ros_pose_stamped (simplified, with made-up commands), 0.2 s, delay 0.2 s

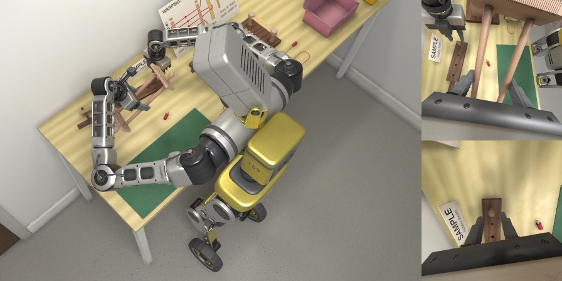R 546 -89 78, 0 0 -100, -100 0 0, 36. L 424 110 227, -15 -56 -82, -97 26 0, 72. Base. Camera -266 623 1557, 26 -38 -89, -74 -67 6
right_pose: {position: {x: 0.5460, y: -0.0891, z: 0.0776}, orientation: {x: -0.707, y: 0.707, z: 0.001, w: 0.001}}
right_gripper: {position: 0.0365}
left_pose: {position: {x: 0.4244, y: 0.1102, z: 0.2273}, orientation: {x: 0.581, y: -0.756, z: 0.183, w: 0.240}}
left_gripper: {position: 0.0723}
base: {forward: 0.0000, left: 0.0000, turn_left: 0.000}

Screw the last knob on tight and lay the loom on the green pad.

right_pose: {position: {x: 0.5457, y: -0.0886, z: 0.0418}, orientation: {x: -0.707, y: 0.707, z: 0.001, w: 0.001}}
left_pose: {position: {x: 0.4245, y: 0.1103, z: 0.2277}, orientation: {x: 0.581, y: -0.755, z: 0.183, w: 0.240}}
left_gripper: {position: 0.0644}
base: {forward: -0.0001, left: -0.0001, turn_left: 0.000}
